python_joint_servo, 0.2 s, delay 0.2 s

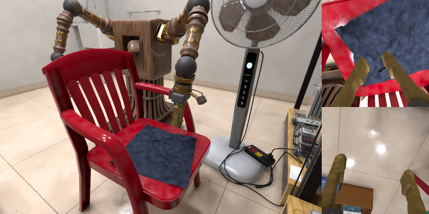R joints 121 1 1 96 -2 -24 2, 475 -239 452, 0 0 -100, 0 100 0, 100. L joints 128 46 -2 79 -29 -42 -100, 456 522 492, 5 -7 -100, 99 13 4, 27. Torso joints 18. Camera 987 797 826, -75 -50 -42, -56 83 0
right.servo_j([2.113, 0.011, 0.010, 1.677, -0.033, -0.421, 0.026])
right.gripper.move(0.100)
left.servo_j([2.238, 0.803, -0.028, 1.386, -0.510, -0.738, -1.750])
left.gripper.move(0.027)
torso.move(0.018)

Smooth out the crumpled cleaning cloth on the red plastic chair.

left.servo_j([2.234, 0.923, -0.018, 1.412, -0.696, -0.757, -2.168])
left.gripper.move(0.024)
